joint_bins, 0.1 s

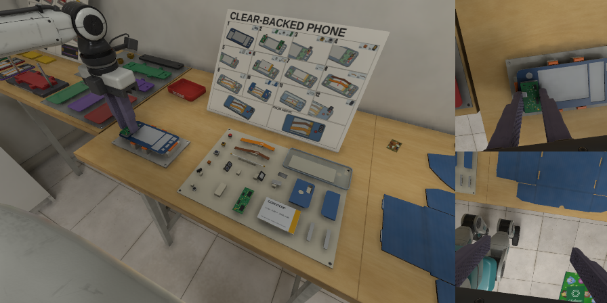R joints 170 57 -123 107 -41 115 -132, 279 -304 1199, 0 0 -100, 0 -100 0, 128. L joints 118 76 -122 88 97 -86 10, 434 505 896, 0 0 -100, 1 -100 0, 26. Torso joints 316. Base. Head 28 46. Camera 141 38 1286, 61 33 -72, 47 -88 0

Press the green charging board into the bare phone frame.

128 128 128 128 128 128 128 255 127 128 128 128 128 129 128 48 128 128 128 128 128 128
